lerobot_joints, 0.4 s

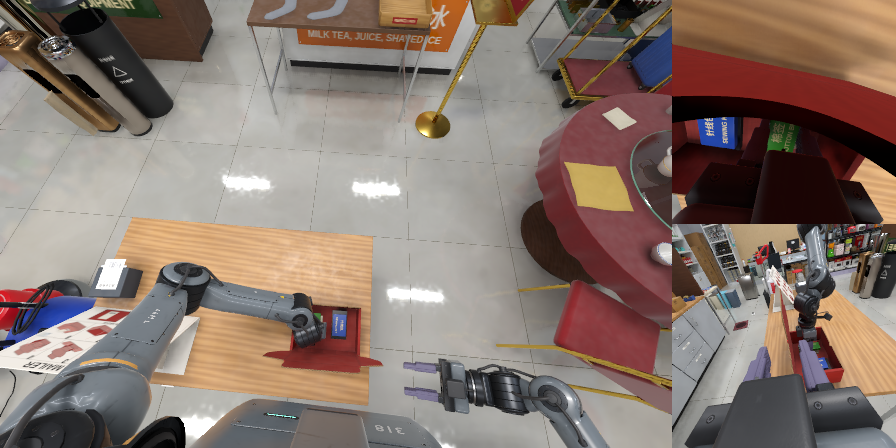R joints -58 45 14 123 -69 28 -11, 86 -187 1108, -3 96 -26, 100 4 0, 42. L joints 39 23 -113 96 -46 -50 -25, 158 80 837, 0 0 -100, -4 100 0, 38. Torso joints 661. Base. Head 6 69. Camera 216 5 1768, 36 4 -93, 10 -100 0
{"right_j1.pos": -58.3, "right_j2.pos": 45.5, "right_j3.pos": 13.9, "right_j4.pos": 123.2, "right_j5.pos": -68.6, "right_j6.pos": 28.3, "right_j7.pos": -11.0, "right_grip.pos": 45, "left_j1.pos": 38.7, "left_j2.pos": 22.8, "left_j3.pos": -112.6, "left_j4.pos": 96.2, "left_j5.pos": -46.3, "left_j6.pos": -50.4, "left_j7.pos": -25.4, "left_grip.pos": 41, "t1.pos": 660.7, "forward.pos": 0.0, "left.pos": 0.0, "turn_left.pos": 0.0, "pan.pos": 5.7, "tilt.pos": 68.8}

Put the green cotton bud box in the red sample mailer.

{"right_j1.pos": -58.4, "right_j2.pos": 45.5, "right_j3.pos": 13.9, "right_j4.pos": 123.2, "right_j5.pos": -68.7, "right_j6.pos": 28.3, "right_j7.pos": -11.0, "right_grip.pos": 45, "left_j1.pos": 38.5, "left_j2.pos": 22.4, "left_j3.pos": -112.6, "left_j4.pos": 95.2, "left_j5.pos": -46.4, "left_j6.pos": -50.0, "left_j7.pos": -25.6, "left_grip.pos": 59, "t1.pos": 660.7, "forward.pos": -0.1, "left.pos": 0.0, "turn_left.pos": 0.0, "pan.pos": 5.7, "tilt.pos": 68.7}
